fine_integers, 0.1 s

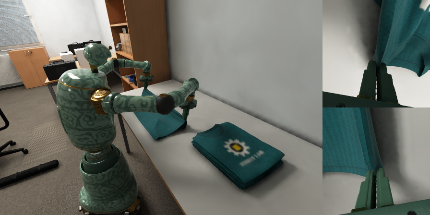R 550 -318 79, -22 0 -97, 97 0 -22, 4. L 545 304 82, -21 0 -98, -98 0 21, 4. Base. Camera 59 -1014 623, 38 79 -48, 88 -47 -9
55029,-31796,7919,-20979,-21054,2371,381,54510,30426,8159,21120,-21106,-2182,408,0,0,0

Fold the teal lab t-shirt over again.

56588,-31770,7152,-21004,-21083,2364,17,55975,30438,7392,21164,-21119,-2291,133,4,13,-1
